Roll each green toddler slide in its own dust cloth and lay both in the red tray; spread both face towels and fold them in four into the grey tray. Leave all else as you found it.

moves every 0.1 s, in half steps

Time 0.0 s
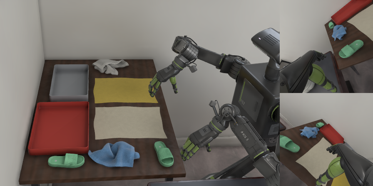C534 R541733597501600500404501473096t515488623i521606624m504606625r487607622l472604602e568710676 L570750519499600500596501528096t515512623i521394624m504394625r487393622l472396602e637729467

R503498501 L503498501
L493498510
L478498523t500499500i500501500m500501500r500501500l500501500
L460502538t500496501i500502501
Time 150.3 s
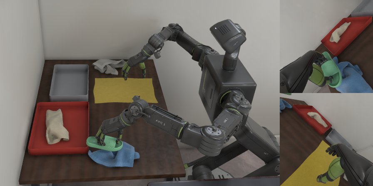C534 R507751659500600499403499476086t515496624i521597625m504597625r487598621l473596606e562718734 L482752534495600501599505489037t515484625i521430625m504434625r487423621l473436609e575711492

R484538485501508502500r500503500
R482540484499508503500t500496500i500504500m500504500r500504500l499505497
R481542482499508503500
R480546481500508500500t500498500i500502500m500503501r500503500l499504498
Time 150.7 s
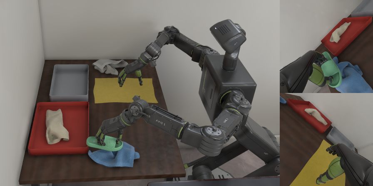C534 R503761656498600500402498483096t515492624i522602625m504602625r487602621l473599605e557721731 L482752534495600501599505489037t515484625i521430625m504434625r487423621l473436609e575711492

R480552481500506500500m500502500
R478556481500506500500t500499500
R484548485498506501500l500502499
R494536492499504503500
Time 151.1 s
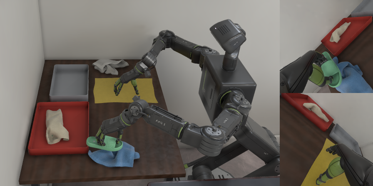C534 R498774651499600500401499488096t515490624i521602626m504604625r487604621l472603603e552725726 L482752534495600501599505489037t515484625i521430625m504434625r487423621l473436609e575711492

R499528498e496506495
R502522499500500500500
R500514500
R501512502
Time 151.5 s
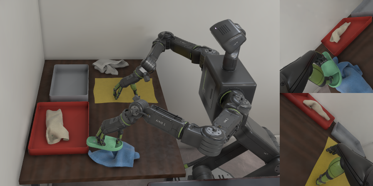C534 R497779651498600500401498489096t515490624i521602626m504604625r487604621l472603603e551727726 L482752534495600501599505489037t515484625i521430625m504434625r487423621l473436609e575711492

R501506502
R503502501
hold
hold
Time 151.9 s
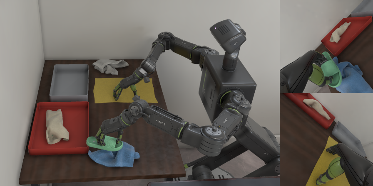C534 R497780651498600500401498489096t515490624i521602626m504604625r487604621l472603603e551727726 L482752534495600501599505489037t515484625i521430625m504434625r487423621l473436609e575711492

hold
hold
hold
R501498502
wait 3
R502500499
R502502499
R501502502
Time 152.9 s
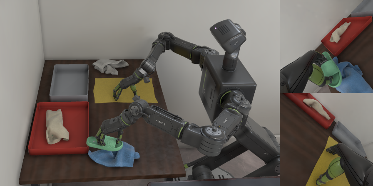C534 R497781651498600500401498489096t514489623i521602626m504604625r487604621l472603603e551728726 L482752534495600501599505489037t515484625i521430625m504434625r487423621l473436609e575711492

Rt501500500
Lt500486498r500500501
hold
R504500498
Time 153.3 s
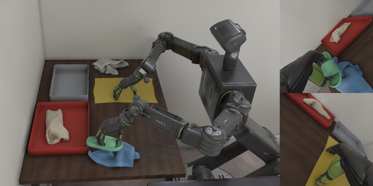C534 R497781651499600500401499489096t515489623i521602626m504604625r487604621l472603603e551728726 L482752534495600501599505489037t514484624i521430625m504434625r487423622l473436609e575711492

R503500492
R505500482
R505500472
R505500463
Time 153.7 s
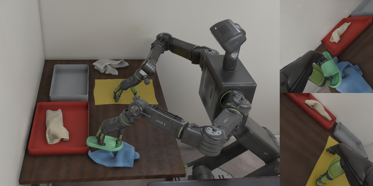C534 R498781647499600500401499489096t514489623i521602626m504604625r487604621l472603603e549728723 L482752534495600501599505489037t514484624i521430625m504434625r487422622l473436609e575711492

R506500460
R508500459t502501500 Lt502486498r500502500
R508500459
R506500460t502502500
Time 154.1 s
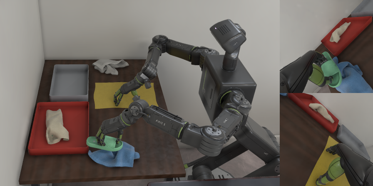C534 R499781638499600500401499489096t515489623i521602626m504604625r487604621l472603603e543729717 L482752534495600501599505489037t515484625i521430625m504434625r487423622l473436609e575711492

R506500460
R506500460m501500500
R506500460
R507500462t501501500
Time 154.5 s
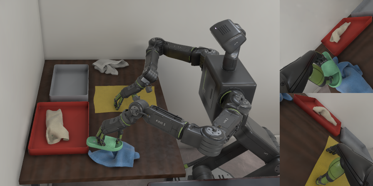C534 R499781630499600500401499489096t516491623i521602626m504604625r487604621l472603603e538729709 L482752534495600501599505489037t515484625i521430625m504434625r487423622l473436609e575711492

R506500469t501503500
R504500480
R502500490
Rt501502501
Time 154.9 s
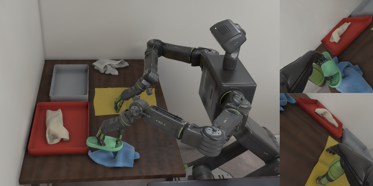C534 R500781625499600500401499489096t515493623i521602626m504604625r487604621l472603603e535730705 L482752534495600501599505489037t515484625i521430625m504434625r487423622l473436609e575711492

R503500501t501501501
hold
hold
hold
hold
hold
hold
hold
hold
Rt502500500
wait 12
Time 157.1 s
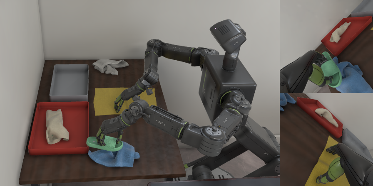C534 R500781625499600500401499489095t516493624i521602626m504604625r487604621l472603603e535730704 L482752534495600501599505489037t515484625i521430625m504434625r487423622l473436609e575711492

R504500489
R504500476t501500500
R506500460
R507500448
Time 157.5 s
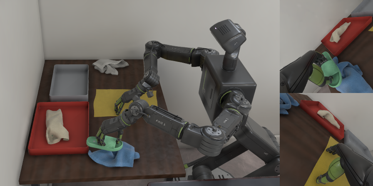C534 R501781620499600500401499489095t516493624i521602626m504604625r487604621l472603603e533730700 L482752534495600501599505489037t515484625i521430625m504434625r487423622l473436609e575711492

R508500441
R508500441
R508500441
R507500444
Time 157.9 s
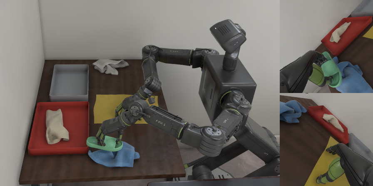C534 R502781605499600500401499489095t516493624i521602626m504604625r487604621l472603603e528730687 L482752534495600501599505489037t515484625i521430625m504434625r487423622l473436609e575711492

R508500446
R507500444
R507500444
R509500443
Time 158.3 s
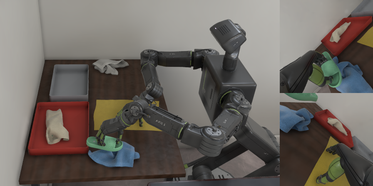C534 R504781592499600500401499489095t516493624i521602626m504604625r487604621l472603603e526731674 L482752534495600501599505489037t515484625i521430625m504434625r487423622l473436609e575711492

R509500443
R508500446
R506500455
R506500469i500502499
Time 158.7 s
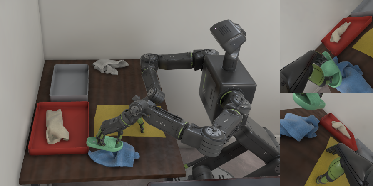C534 R505781582499600500401499489095t516493624i521602626m504604625r487604621l472603603e526730662 L482752534495600501599505489037t515484625i521430625m504434625r487423622l473436609e575711492

R503500483
hold
Ri500504499
Ri500505498
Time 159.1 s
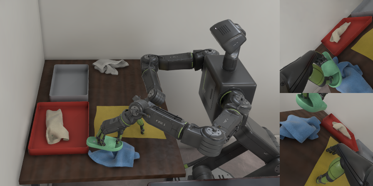C534 R505781580498600500401498489095t516493624i521602626m504604625r487604621l472603603e526730660 L482752534495600501599505489037t515484625i521430625m504434625r487423622l473436609e575711492

R500498504
R500486504i500502499
R500468504t501501500i500502499l500499500 Li499507499r500502499
R502454508t499499500 L503496501500502500500
